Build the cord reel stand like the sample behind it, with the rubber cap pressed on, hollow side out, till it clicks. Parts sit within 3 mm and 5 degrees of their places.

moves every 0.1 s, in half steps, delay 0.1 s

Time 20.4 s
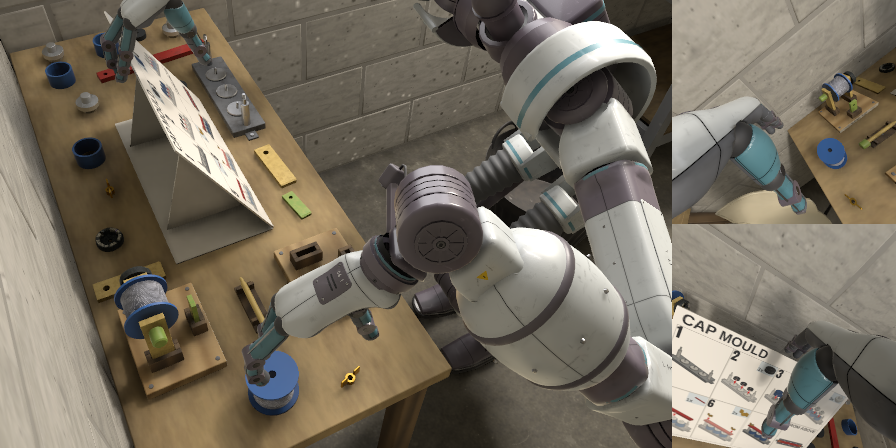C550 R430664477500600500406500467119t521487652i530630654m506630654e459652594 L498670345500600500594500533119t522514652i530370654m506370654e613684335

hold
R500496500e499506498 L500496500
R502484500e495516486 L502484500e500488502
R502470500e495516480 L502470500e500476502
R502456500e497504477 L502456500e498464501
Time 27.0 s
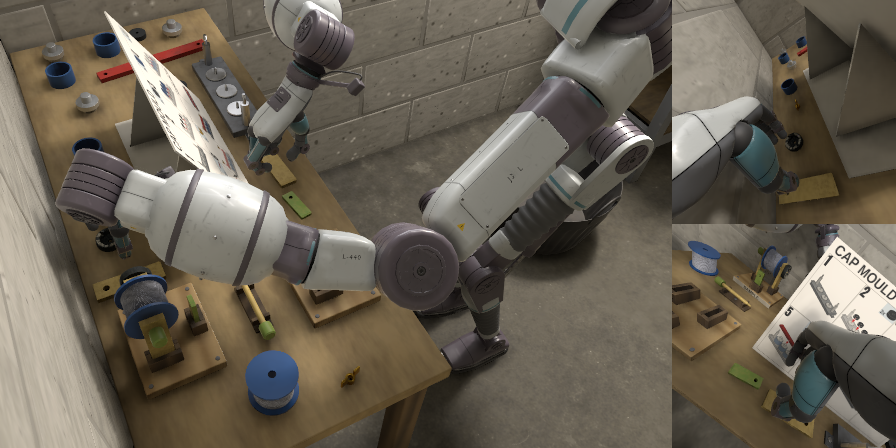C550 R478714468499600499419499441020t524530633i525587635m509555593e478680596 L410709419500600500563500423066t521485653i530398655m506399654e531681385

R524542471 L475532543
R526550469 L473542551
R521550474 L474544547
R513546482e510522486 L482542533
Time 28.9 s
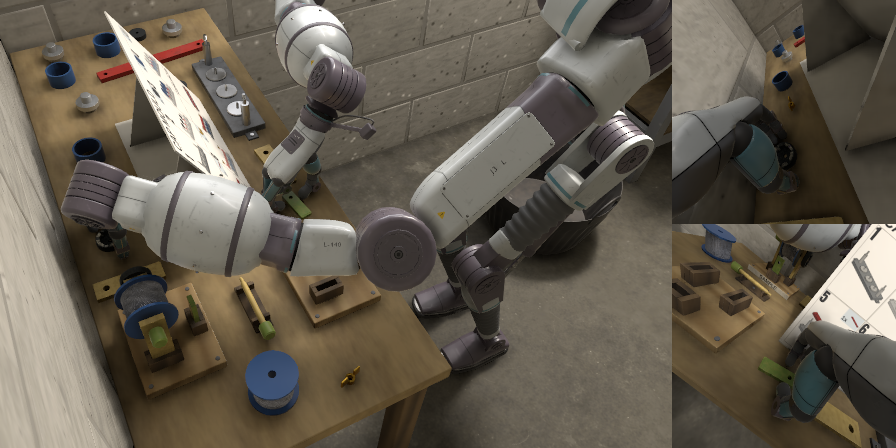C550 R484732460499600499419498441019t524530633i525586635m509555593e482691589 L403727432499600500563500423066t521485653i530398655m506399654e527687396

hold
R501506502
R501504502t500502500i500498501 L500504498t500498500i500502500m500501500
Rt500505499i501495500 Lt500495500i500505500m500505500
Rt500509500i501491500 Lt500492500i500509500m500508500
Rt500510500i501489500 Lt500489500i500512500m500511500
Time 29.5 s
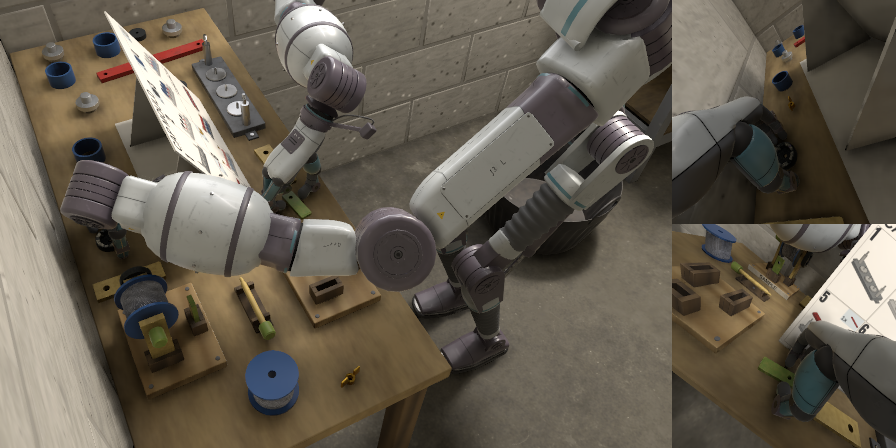C550 R484732460499600499419498441015t524533633i526583635m509555593e482691589 L403727432500600500563500423062t521484654i530400655m506402654e527687396

Rt500508500i500495500 Lt500489500i500512500m500511500
Rt500495499i500500499 L500504500t500489500i500505500m500505500
R500504500t501497498i501498498m500500498 Lt500501500i500505500m500501500
Rt501500498i501495498m500499496 Lt500497499i500503499
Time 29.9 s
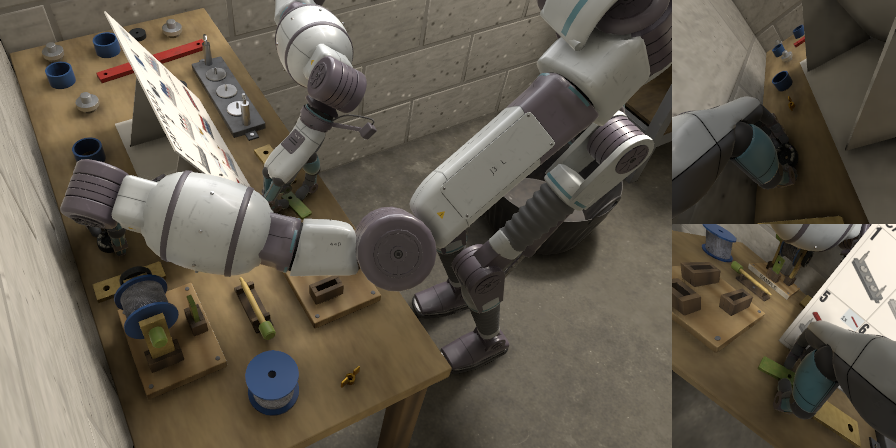C550 R484732460499600499419499441008t524538634i526579635m509555593e482691589 L403726432500600500563500423044t521476654i530411655m506411655e526686396

Rt501503498i501494498 Lt501493498i500506499m500503499
Rt500505498i501494498m500500496 Lt501487498i500507499m500504499
Rt500506498i501494498m500500496 Lt501489498i500507499
Rm500500496 Lt501488498i500509498m500505499
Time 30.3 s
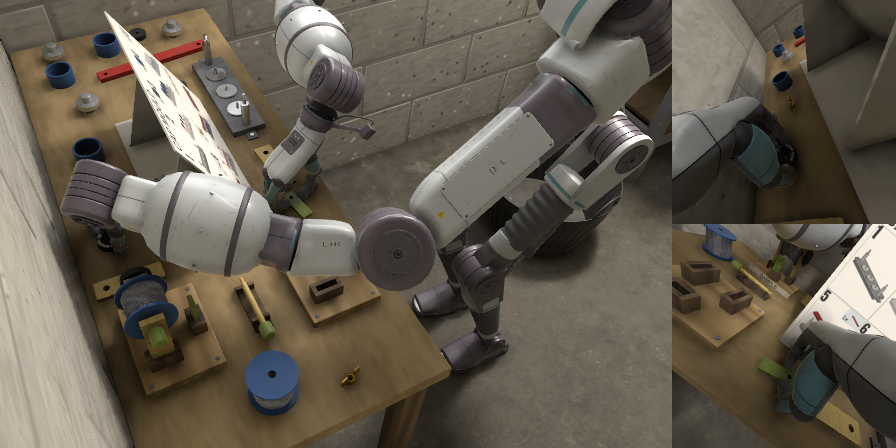C550 R484732460499600499420499441008t525536632i527576634m509554588e482691589 L403726432500600500563500423042t521474653i530411655m506412654e526686396

Ri501493498m500500496 Li500510498
Rm500500496 Lm500505499
Rm500500496
hold
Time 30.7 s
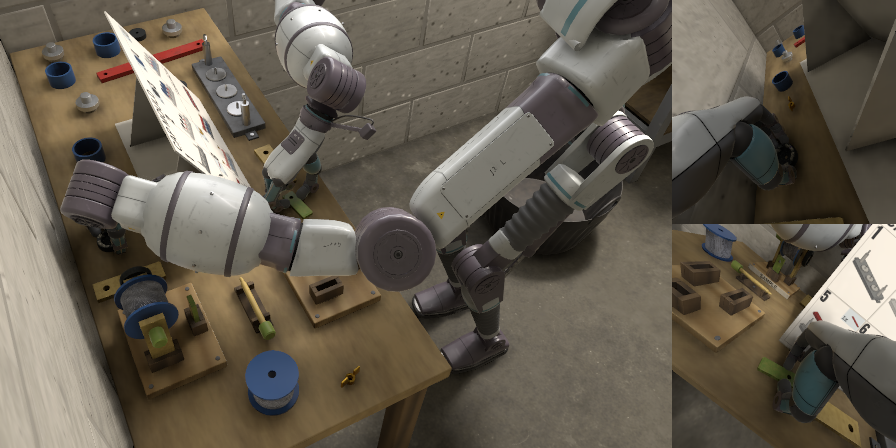C550 R484732460499600499420499441008t525537633i527576635m509554583e482691589 L403726432500600500563500423041t522474653i530412655m506413654e527687396

R500500500m500501497 L500500498
R500496500 L500496498
R500484500 L500488500
R500472498 L500476498
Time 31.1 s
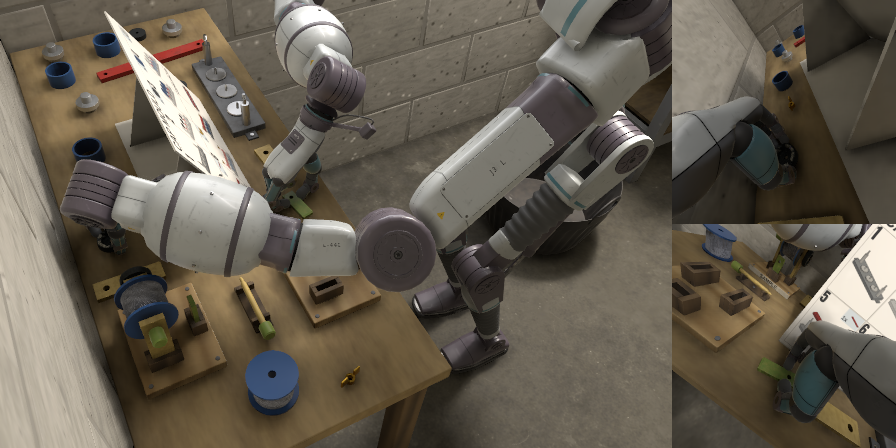C550 R484732460499600500420499441008t525537633i527576635m509555580e482691589 L403726432500600500563500423041t522474653i530413655m506413654e527686396

R503458495503496503500 L507464489
R509448488510490509500e470472462 L514454475
R517442473519478517500e457462432 L525450457
R526444461527468523500e451456408 L535448443
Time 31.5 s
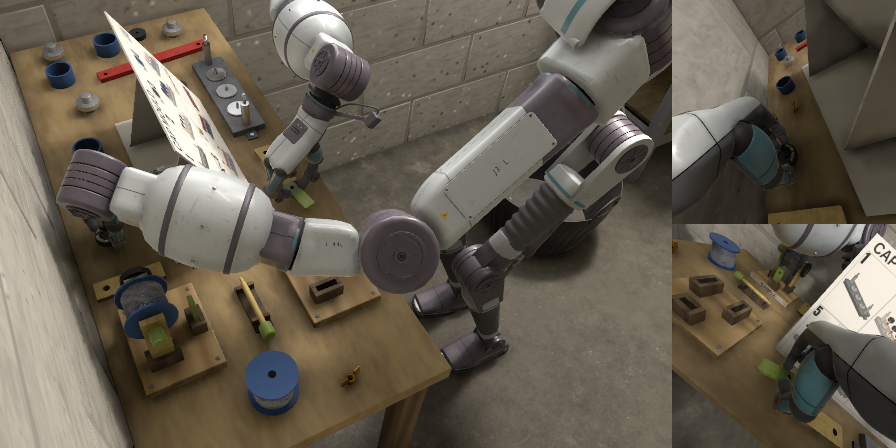C550 R485722459495600503422498437008t524537633i527576635m509555579e479688585 L404718429500600499563500423041t522474653i530413655m506413654e527685394

R532450454532462530500e452454394 L546446437500496500500
R532454452531460534500e456448393 L554436441500492500500
R534458455528460536500e466448397 L566428448500484498500
R533462459526460537500e472446405 L575424453500480498500
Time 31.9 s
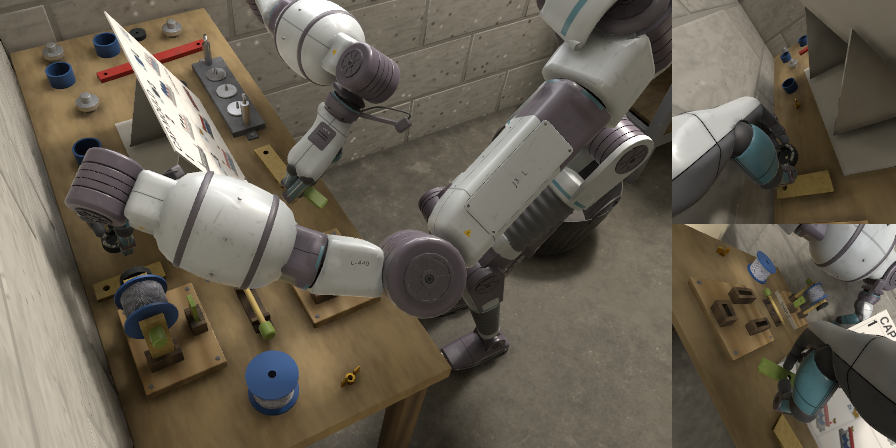C550 R490712450471594519442499418008t524537633i527576635m509555579e469679565 L414706416499600499566500425041t522474653i530413655m506413654e534683383

R535466459521460540500e476446412 L584426453500476500500
R533472459519460542500e481446419 L590432450502474500500
R532476461517460541500e485446426 L597446448502472499500
R532480461512460542500e488446433 L598456444500470498500
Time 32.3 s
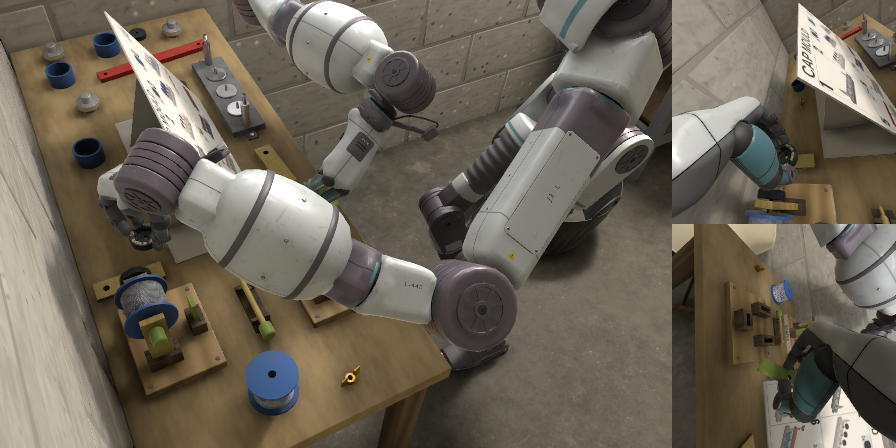C550 R495706443443580520465499406008t524537633i527576635m509555579e464668547 L429693408499600499577500436041t522474653i530413655m506413654e549683370

R532484462508460543500e492450440 L603476443500470498500
R531488464506460545500e494452447 L604490443500470498500
R529492466502460544500e496452456 L605508441500470498500
R529496466500460543500e496462464 L603526443500470498500
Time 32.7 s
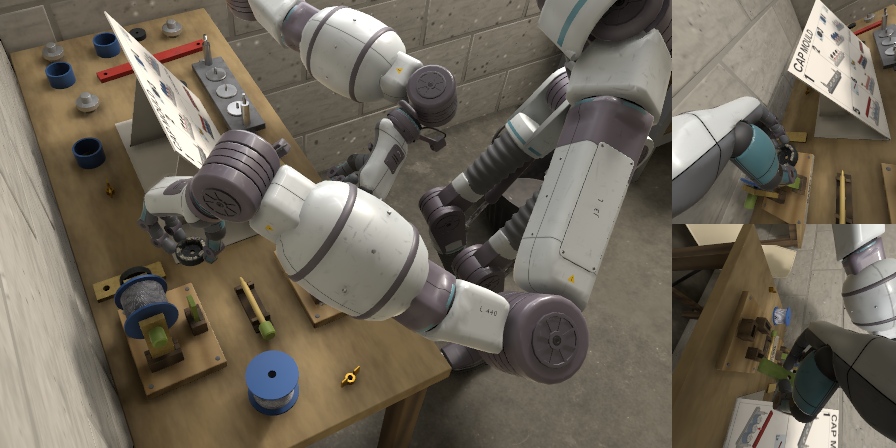C550 R501701433415553502497499400008t524537633i527576635m509555579e463657534 L453687395499600499590501456041t522474653i530413655m506413654e570683358

R527500467495460544500e502506490 L596542445502472499500e629496462
R525504467493458544500e510544519 L586546451502474499500
R524510469490458543500e505534522 L564540464500482498500
R520512470486460542500e503520521 L540528479499488498500
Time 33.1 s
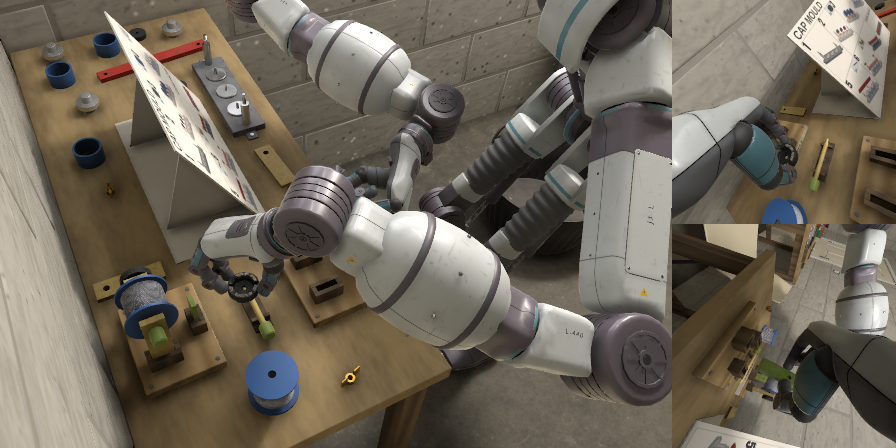C550 R506699425406525475526500403008t524537633i527576635m509555579e463657531 L472695384499600500597501475041t522474653i530413655m506413654e596683350

R517520473487466536500e504528526 L517516490
R510526478489474526500e504528524 L505506495
R505526489495486513500
R501520496497494503500
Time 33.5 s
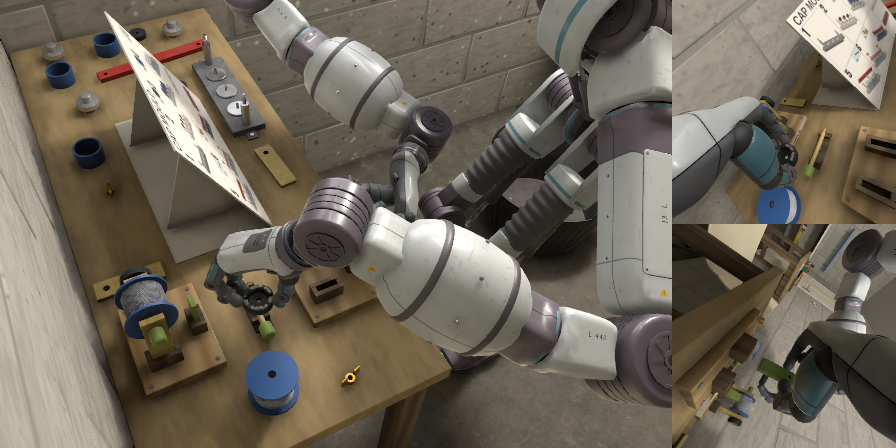C550 R510702419411500455545500411008t524537633i527576635m509555579e464662535 L476698382500600500598500478041t522474653i530413655m506413654e604682349

R500512500500498500500
R500506500
hold
hold
hold
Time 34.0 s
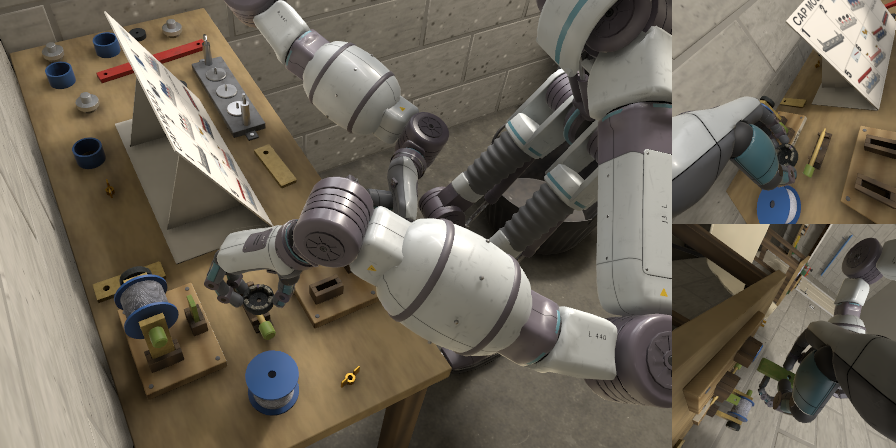C550 R510704419412500453547500412008t524537633i527576635m509555579e464663536 L476698382500600500598500478041t522474653i530413655m506413654e604682348

R500502500499498498500
R502504499
R505506497497496497500
R505506497497496497500
R502508499497496495500
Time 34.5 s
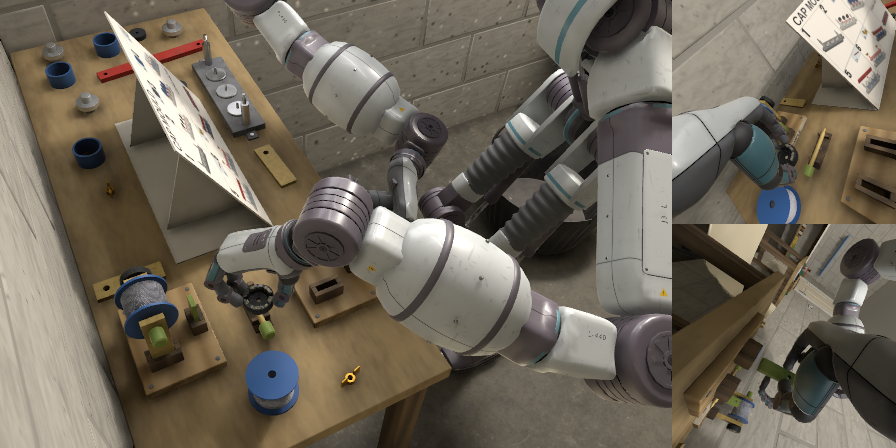C550 R511705418412500452548498412008t524537633i527576635m509555579e464664536 L476698382500600500597500478041t522474653i530413655m506413654e604682348

R502508499
R500508498
R500510498 Lt500488498
R500510500e501500496
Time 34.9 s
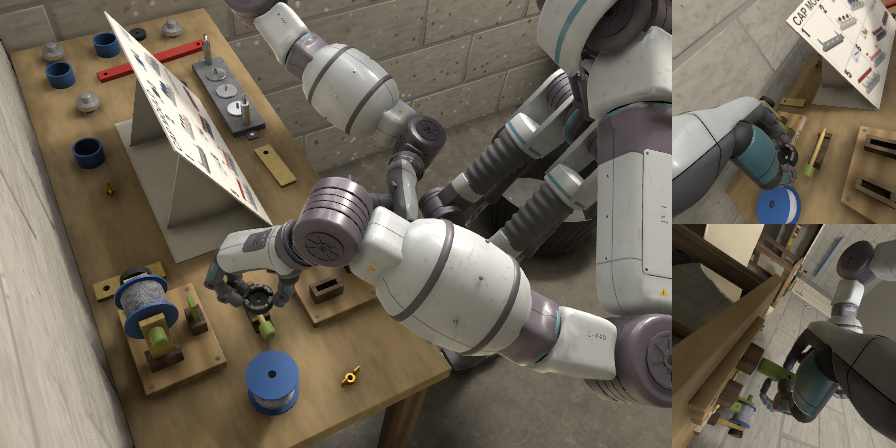C550 R511707418413501451549496413008t524537633i527576635m509555579e464665537 L476698382500600500597500478041t522474653i530413655m506413654e604682348

R502508500
R500504500t500505499i501493496m500501499
hold
hold
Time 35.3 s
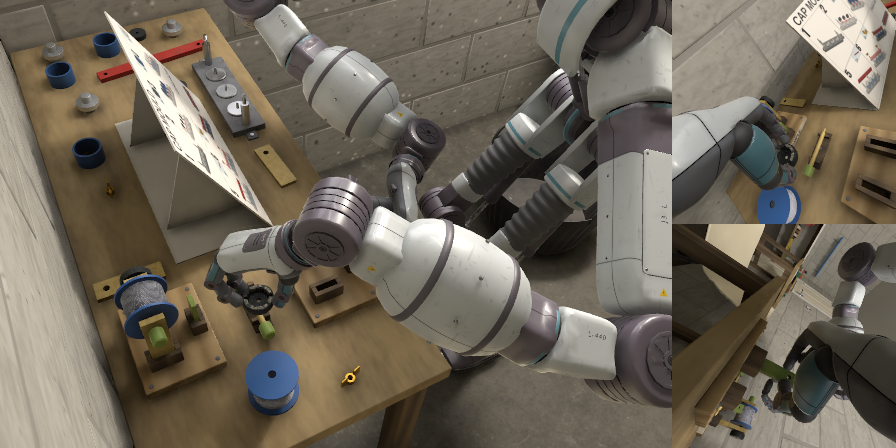C550 R511708418413502450550496413008t524537633i527576635m509555579e465666537 L476698382500600500597500478041t521474653i530413655m506413654e604682348

hold
R500502500
R500508500
R500514500500502500500
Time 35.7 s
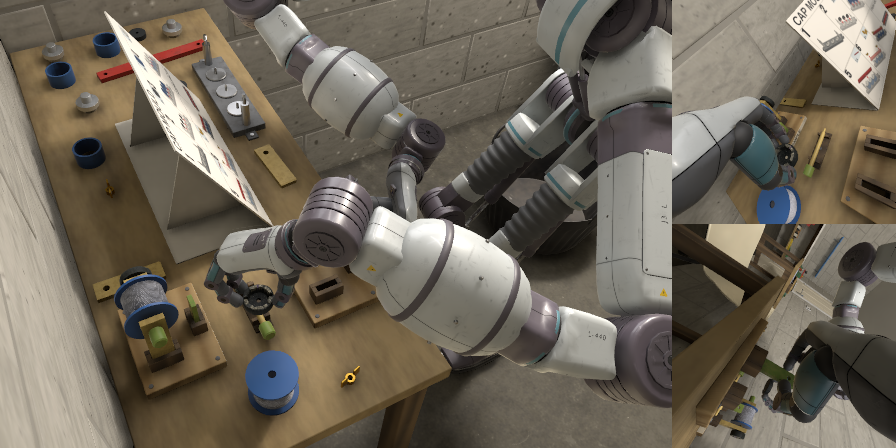C550 R511709418413502450549496413009t524536634i527575634m509556579e465666537 L476698382500600500597500478041t521474653i530413655m506413654e604682348

R500518500
R500520500500502500500
R500518500
R500512500e503502495
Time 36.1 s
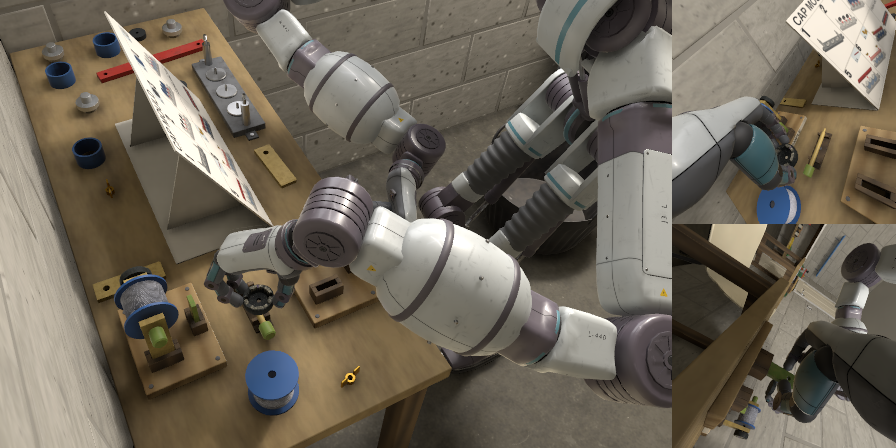C550 R511711418413501451549496413009t524536634i527575634m509556579e466669537 L476698382500600500597500478041t521474653i530413655m506413654e604682348

R498508500
hold
hold
hold
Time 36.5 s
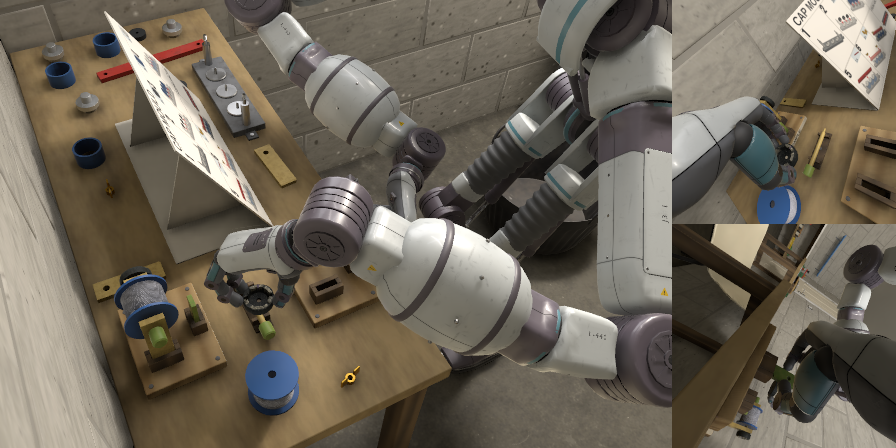C550 R511714418413501452548496413009t524536634i527575634m509556579e466669536 L476698382500600500597500478041t521474653i530413655m506413654e604682349

R498502500501502504500
R500504500499502506500
R500506498498502508500
R502506499498500508500
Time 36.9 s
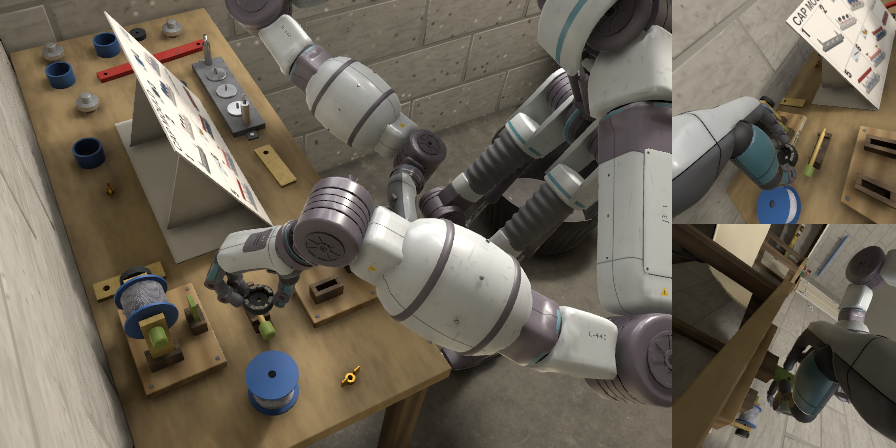C550 R511714418412499452548497412009t524536634i527575634m509556579e467670536 L476698382500600500597500478041t521474653i530413655m506413654e604682349

hold
R500502500
hold
hold
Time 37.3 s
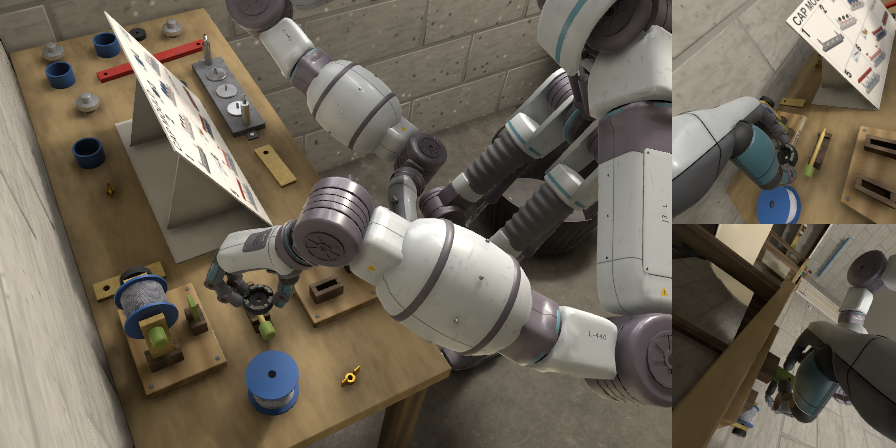C550 R511714418412496452548498412009t523536634i527575634m509556579e467671535 L476698382500600500597500478041t521474653i530413655m506413654e604682349

Rt501503499i500497499
Rt499500500i500499500
Rt500499500i500501500
hold
Rt501498500i500502500
hold
Rt500495500i499504500
Rt500497500i499505500m500499504
Rt500499500i499505501m500498509
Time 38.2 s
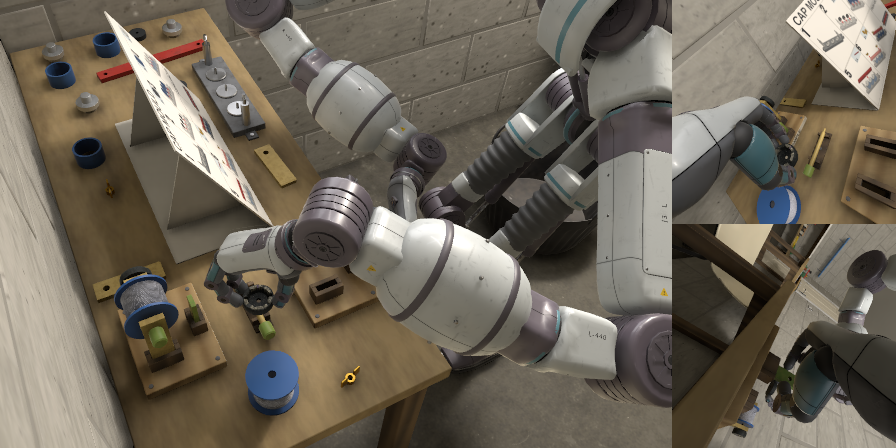C550 R511714418412496452548498412012t524534634i527577634m509556579e467671535 L476698382500600500597500478041t521474653i530413655m506413654e604682349

Rt501502500m500498509
R503500503m500499509 L502498509
R509500504i500501500m500500506e506518510 L504496524500504502500
R525502514e515544524 L512496552500510502500
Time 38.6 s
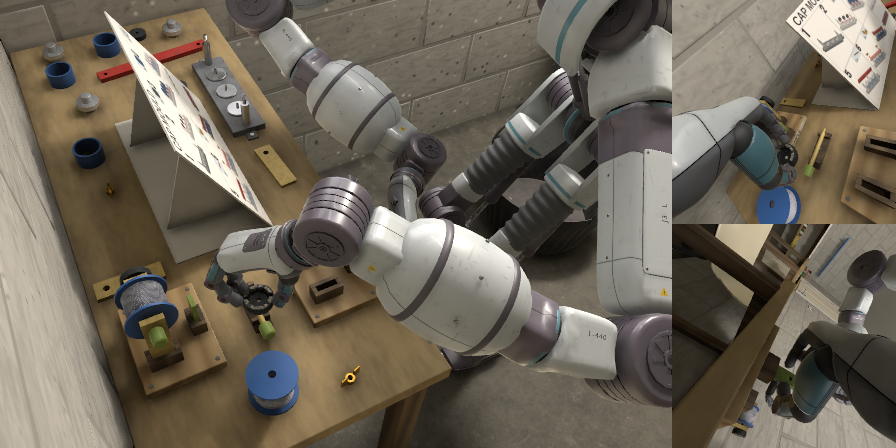C550 R511714418412496452548498412015t524532634i526582635m509554589e467671535 L476698383500600500598500478041t521474653i530413655m506413654e604682349

R543502525e521554522 L521496583500516500500
R551502529e520544509 L526498605500520498500
R544500523m500500501e515528498 L528502614500522500500
R529502515e509518496 L527514616502524500500t502489498i499508498m501505498
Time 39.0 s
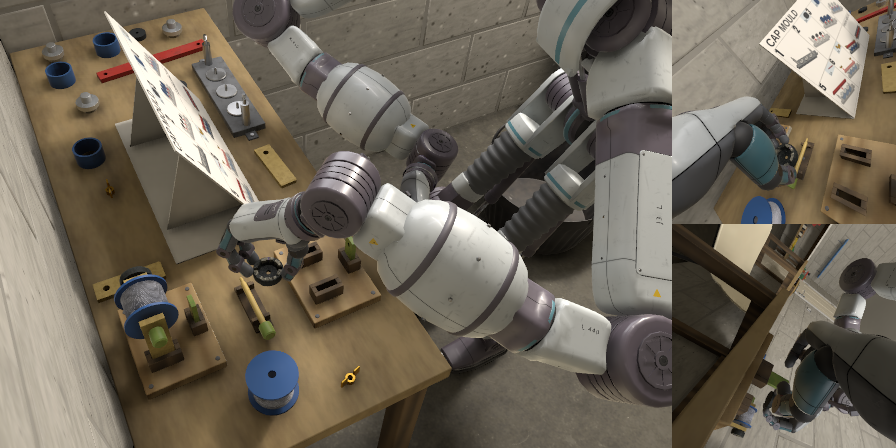C550 R519715422412496452548498412015t524533634i526583635m509554592e470679539 L479697398500600499595500468041t521474653i530413655m506413654e602684350

R513502507e505508497 L527524616502524499500
L527532616500522498500
L526540613500522500500
L526548611502522500500
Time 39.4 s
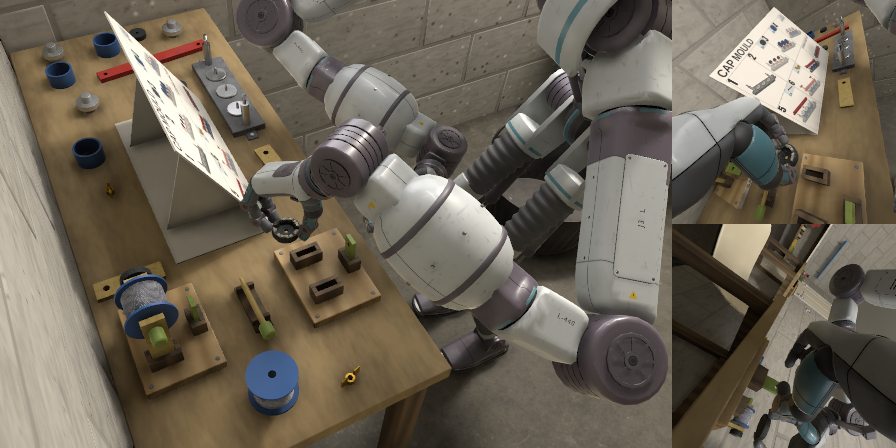C550 R523715424412496452548498412015t524533634i526583635m509554593e472682538 L485701422500600499588500453041t522475653i529413654m507414654e597690354

L525554607502520499500
L525558601500520498500
R500500500 L522562594500518500500
L519560575502514500500
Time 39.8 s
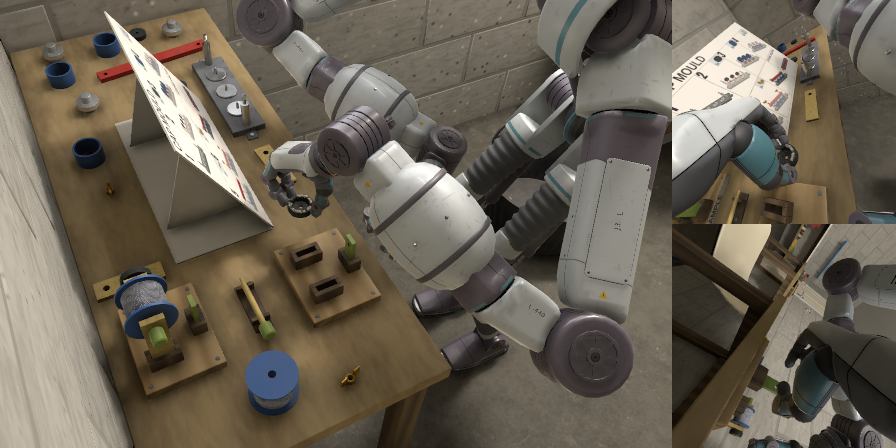C550 R523715424412496452548498412015t524533634i526583635m509554593e472682538 L490712444500600499581500441041t522475653i529413654m507414654e592700362

L513556547502510500500
L505546520
L501536506
L500522502
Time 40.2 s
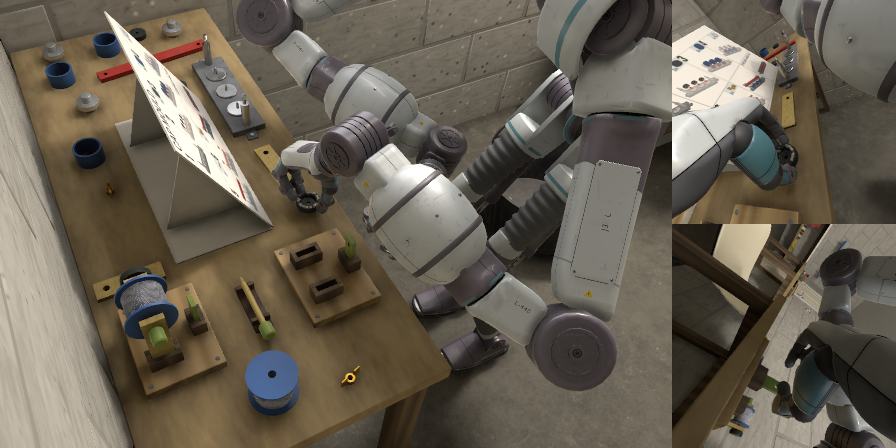C550 R523715424412496452548498412015t524533634i526583635m509554593e472682538 L493723455500600500576500435041t522475653i529413654m507414654e593706367

L500512500
L500506500
hold
hold
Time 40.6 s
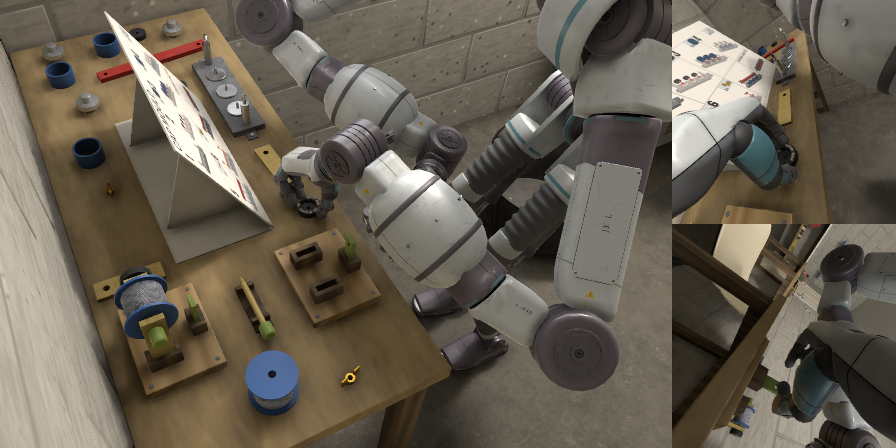C550 R523715424412496452548498412015t524533634i526583635m509554593e472682538 L493727455500600500576500435041t522475653i529413654m507414654e595707368

Lt500491499i500505499m500502500
Lt500497500i500502500m500501500
Lt500501500i500499500m500499500
hold
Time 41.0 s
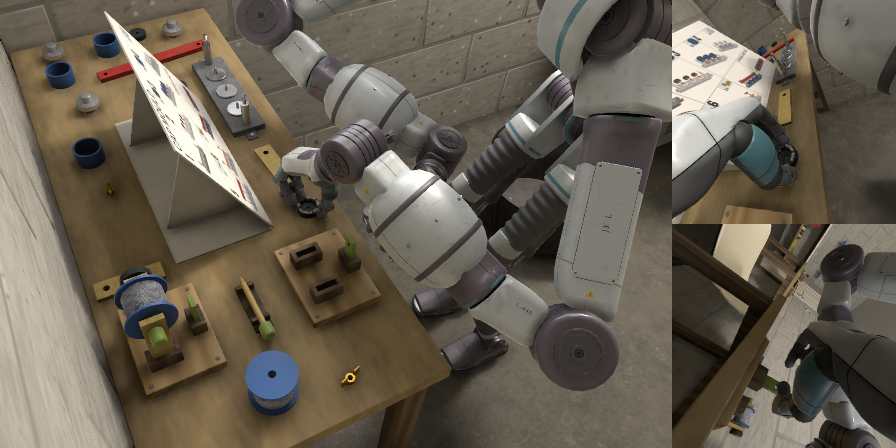C550 R523715424412496452548498412015t524533634i526583635m509554593e472682538 L493727455500600500576500435042t522475653i529413654m506413654e594707368

Lt500501500i500499500
Li500499500m500499500
Lt500503500i500497500m500497500
Lt500506500i500491500m500491500
Lt500510500i500487500m500488500
Lt500510499i500487499m500491500
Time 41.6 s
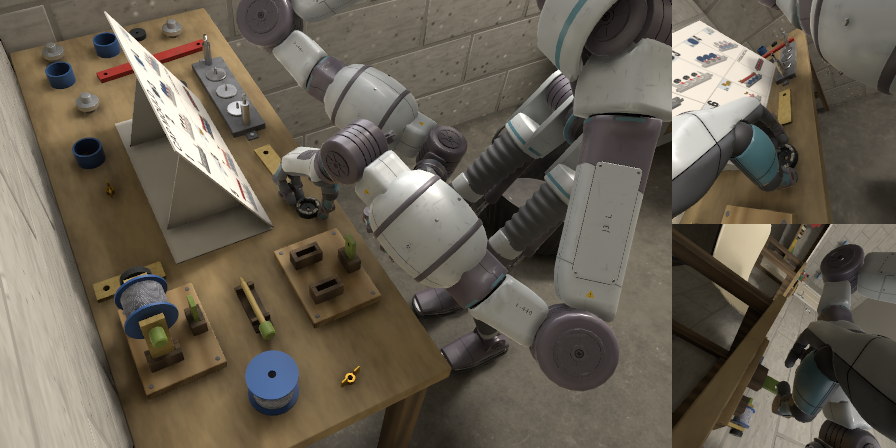C550 R523715424412496452548498412015t524533634i526583635m509554593e472682538 L493727455500600500576500435051t522480653i530408654m506408654e595707368

Lt500504500i500490500
Lt500499500i500497500
Lt500497500i500503500m499500500
L500492500t500497500i500505500
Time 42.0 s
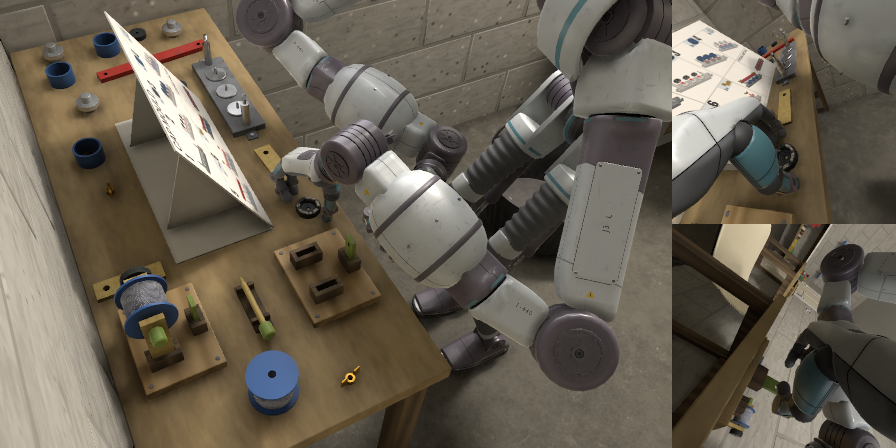C550 R523715424412496452548498412015t524533634i526583635m509554593e472682538 L493727455500600500576500435069t522487653i530395654m506400654e595707368

L500480500t500495500i500502500m500501500
L500458500t500491500i500503501m500503500
L500442500t499500500i500501500m500500501
L500440500t500503500m500499500
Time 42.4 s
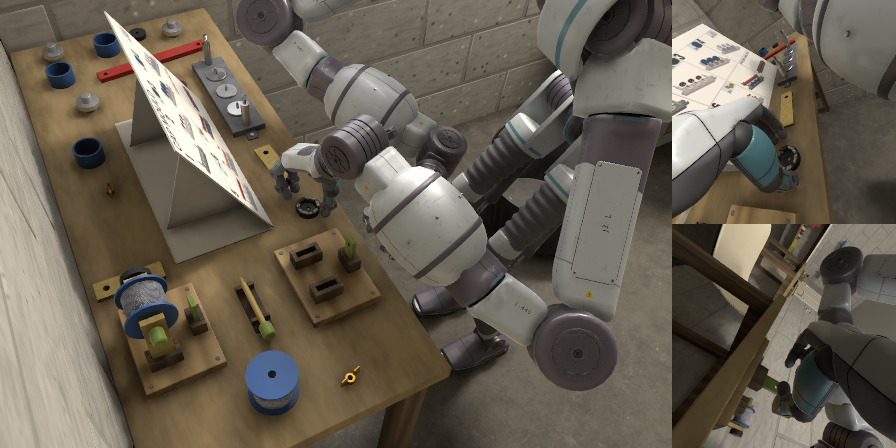C550 R523715424412496452548498412015t524533634i526583635m509554593e472682538 L493723455499600500576500435061t522481653i530399654m506401654e593706367

L500454500
L500476500m500499500
L500492500
hold
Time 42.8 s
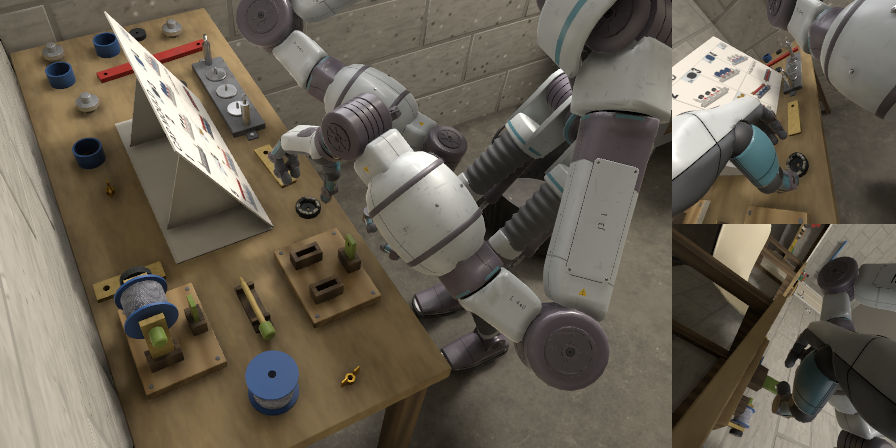C550 R523715424412496452548498412015t524533634i526583635m509554593e472682538 L493713455499600500576500435063t521484653i530400654m506400654e588704366

hold
Lt505498501i501495500m500499500
Lt537479499i502480499m500485502
Lt562451483i504454490m500454499
Lt561425461i506434470m500430484
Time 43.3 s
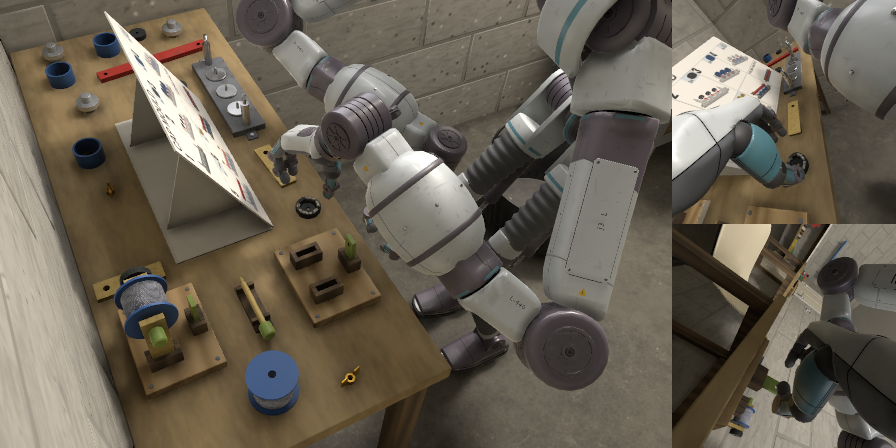C550 R523715424412496452548498412015t524533634i526583635m509554593e472682538 L493713455500600500576500435065t544474654i531387654m506390656e588704366

Lt525416446i506446468m501432471
Lt489432453i504473479
Lt481462473i502490489m500483485
Lt490490494i499501501m500497497
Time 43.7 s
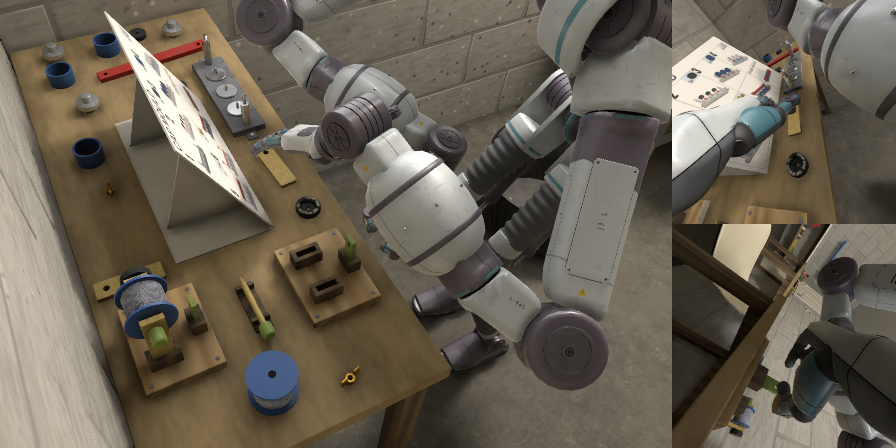C550 R523715424412496452548498412015t524533634i526583635m509554593e472682538 L493713455500600500576500435040t584380596i537326623m506314630e588704366

Lt497508507i492526522m499527519
Lt492526516i487567537m499585524
Lt478542514i491600528m501622485
Lt463552502i497586510m503598449
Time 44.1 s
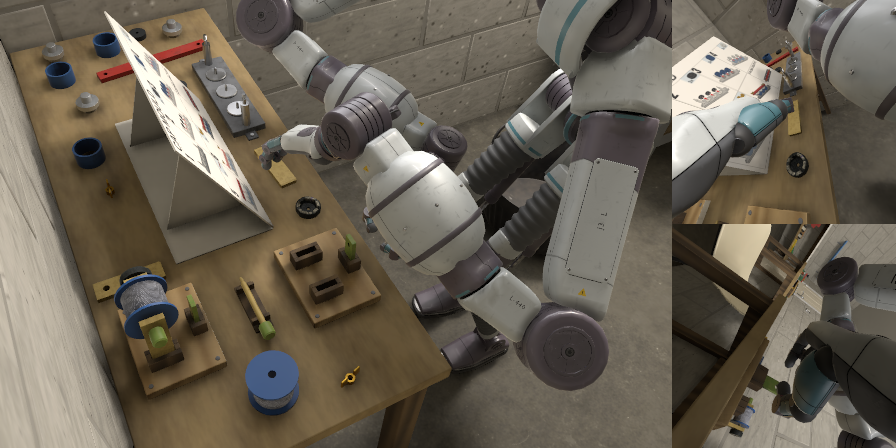C550 R523715424412496452548498412015t524533634i526583635m509554593e472682538 L493713455500600500576500435001t572391607i526368652m505372655e588704366

Lt465543492i500550497m502546447
Lt475529491
Lt487514494i500506498m501503491
Lt494502496i501504499m501501494
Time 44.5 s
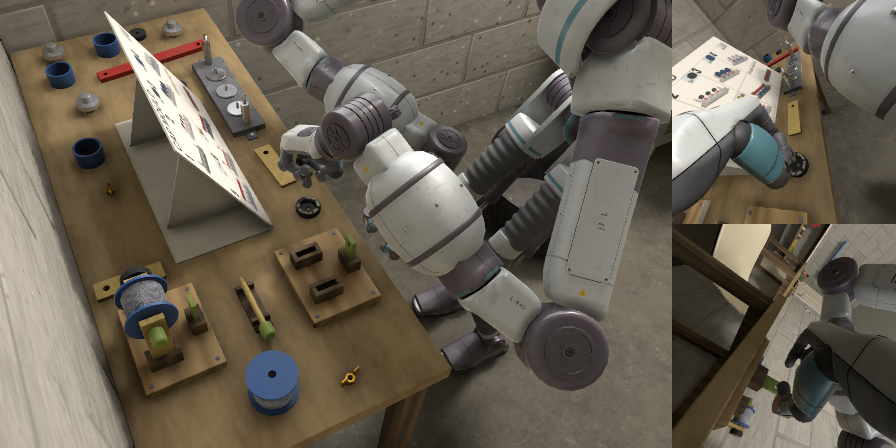C550 R523715424412496452548498412015t524533634i526583635m509554593e472682538 L493713455499600500576500435000t538441606i525434656m508445599e588704366

L500498492t498501498
L500494475t498501498i500502499
L496486448500502502500i500503499
L494478416499504504500
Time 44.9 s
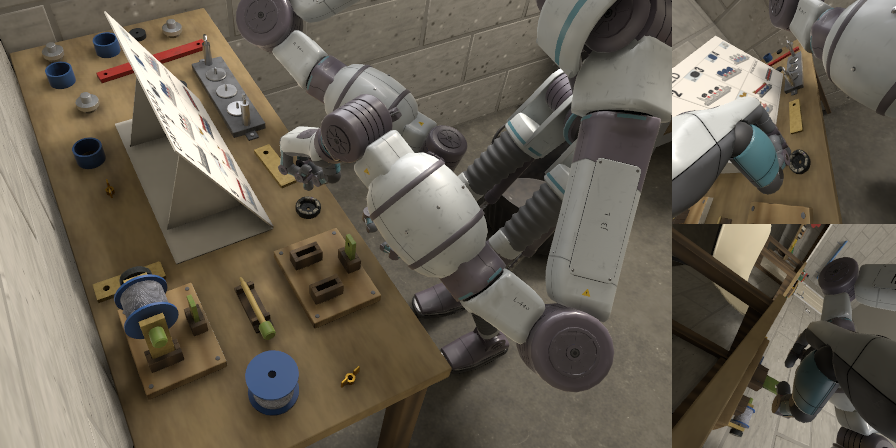C550 R523715424412496452548498412015t524533634i526583635m509554593e472682538 L493712452499600500576500435000t530445600i526439654m509446593e589703365

L481474394499504506500i500501500
L462474388495504503500
L441476395493504502500
L425478401491504502500
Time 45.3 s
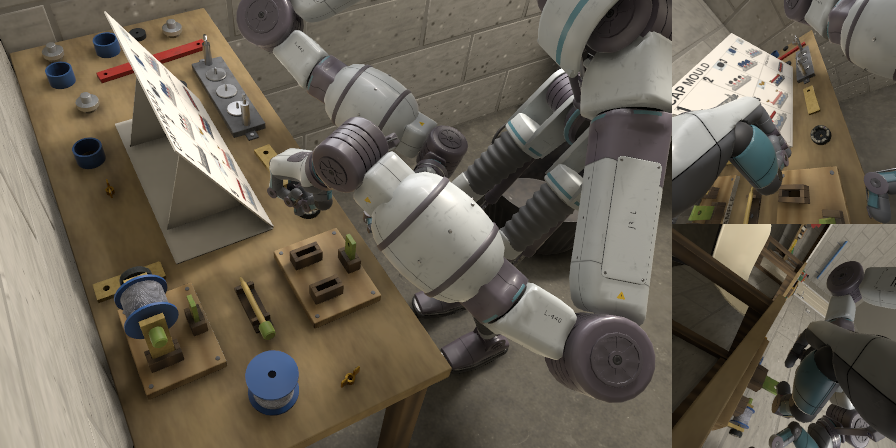C550 R523715424412496452548498412015t524533634i526583635m509554593e471682538 L487707431496600498574501433000t530446600i526440654m509446593e596693356

L414486407491504502500
L405492415491506504500
L398502428489506503500
L389510442489506503500
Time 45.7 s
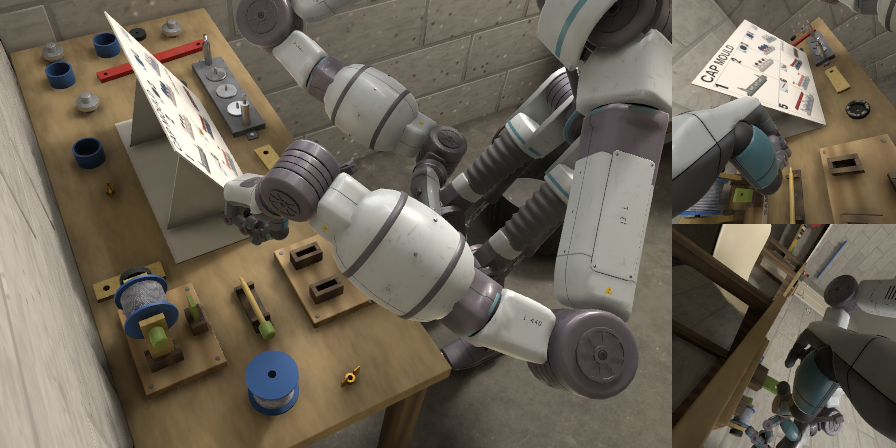C550 R523715424412496452548498412015t524533634i526583635m509554593e472682538 L469704412494600492571499430000t530446600i526440654m509446593e588688355

L382518461489504503500
L378524478486504505500
L379528497486504505500
L382528512487504503500
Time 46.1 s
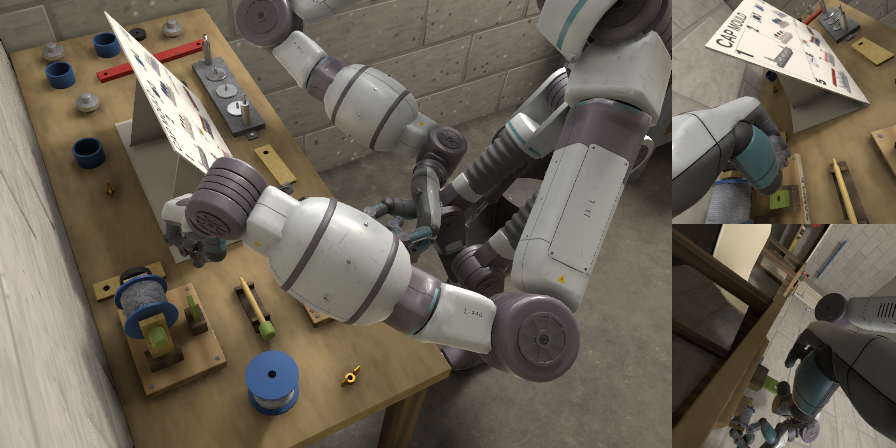C550 R523715424412496452548498412015t524533634i526583635m509554593e472682538 L445708404492599485569494428000t530446600i526440654m509446593e570688361

L400524521487504501500
L429516522
L461510515493502502500
L485504509
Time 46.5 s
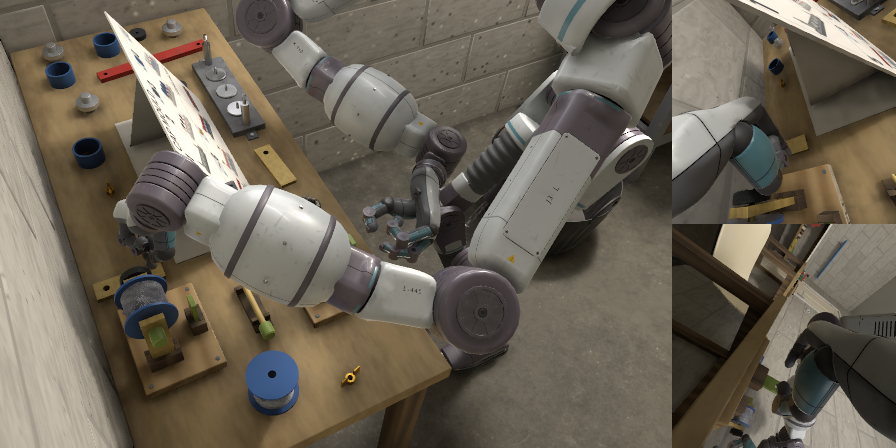C550 R522715424412496452548498412015t524533634i526583635m509554593e472682538 L427712406492598479567490426000t530446600i526440654m509446593e552686370

hold
L500500500
hold
hold
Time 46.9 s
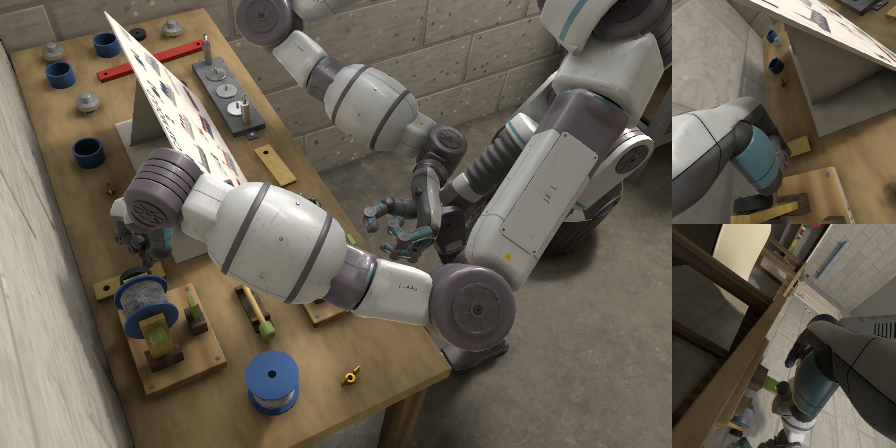C550 R523715424412496452548498412015t524533634i526583635m509554593e472682538 L426713407491597478567489426000t530446600i526440654m509446593e550686371

L500508498
L501516494
L502532490
L503542488
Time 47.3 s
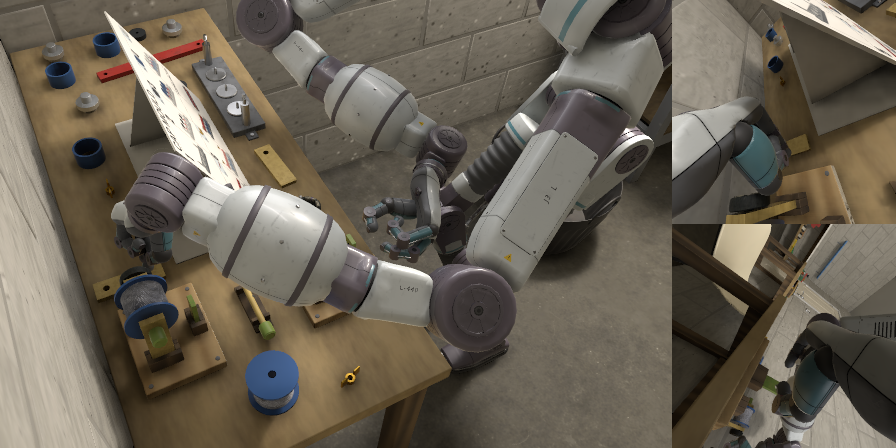C550 R523715424412496452548498412015t524533634i526583635m509554593e472682538 L426715406491597478567489426000t530446600i526440654m509446593e551687371

L502546490
L499538494
L500532498
L500528500
